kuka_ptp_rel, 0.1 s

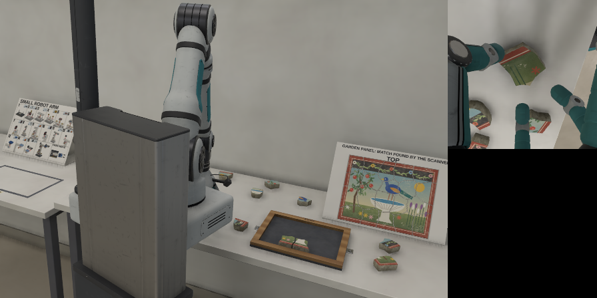R joints -29 22 140 -1 18 -113, 350 159 70, 0 -1 -100, -80 60 0, 69, tips 0 -43 147, 111 -36 131, 25 35 147, -25 34 147, -111 -36 131. Torso joints 715. Base. Camera -648 -639 746, 77 55 -33, 59 -80 5

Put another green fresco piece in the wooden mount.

PTP_REL {A1 -0.13, A2 0.12, A3 -0.09, A4 -0.03, A5 -0.03, A6 0.17}
GRIP(69.1)
